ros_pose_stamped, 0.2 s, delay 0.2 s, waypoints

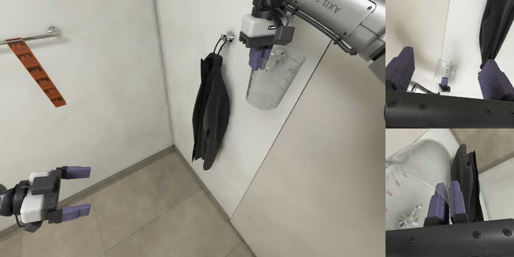R 635 -215 708, 1 -6 -100, -6 100 -6, 7. L 442 247 488, 26 -84 -47, 95 30 0, 94. Base. Head -6 46. Camera 240 -8 891, 69 -7 -72, -10 -99 0
right_pose: {position: {x: 0.6348, y: -0.2151, z: 0.7081}, orientation: {x: -0.030, y: 0.999, z: -0.031, w: 0.005}}
right_gripper: {position: 0.0065}
left_pose: {position: {x: 0.4416, y: 0.2465, z: 0.4879}, orientation: {x: 0.508, y: 0.692, z: -0.303, w: 0.414}}
left_gripper: {position: 0.0939}
base: {forward: 0.0000, left: 0.0000, turn_left: 0.000}
head: {pan: -0.101, tilt: 0.801}

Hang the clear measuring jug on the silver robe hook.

right_pose: {position: {x: 0.6507, y: -0.2386, z: 0.6962}, orientation: {x: -0.030, y: 0.999, z: -0.032, w: 0.005}}
right_gripper: {position: 0.0000}
left_pose: {position: {x: 0.4422, y: 0.2464, z: 0.4877}, orientation: {x: 0.511, y: 0.689, z: -0.304, w: 0.413}}
head: {pan: -0.099, tilt: 0.801}
